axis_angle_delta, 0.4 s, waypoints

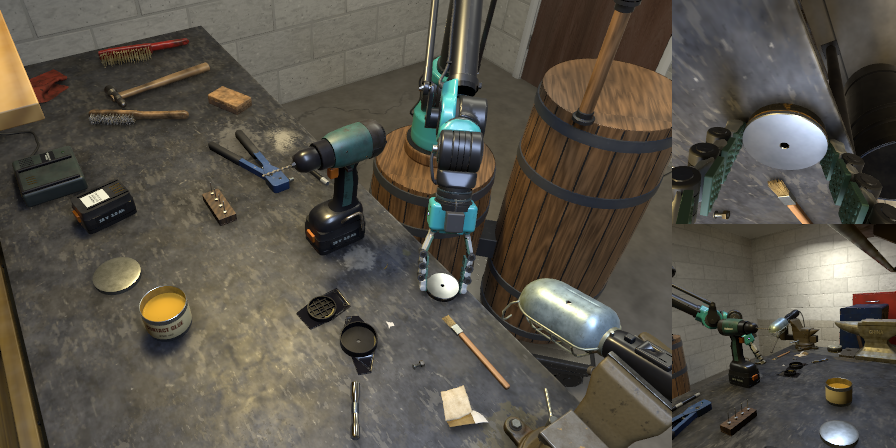R 150 654 21, -5 43 -90, -99 -16 -1, 63. Camera 196 1371 829, 16 -70 -69, -97 -23 1

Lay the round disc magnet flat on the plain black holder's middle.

position: -6.7 -3.1 0.0; rotation: -0.29 0.41 0.87 1.8; gripper: 5.3
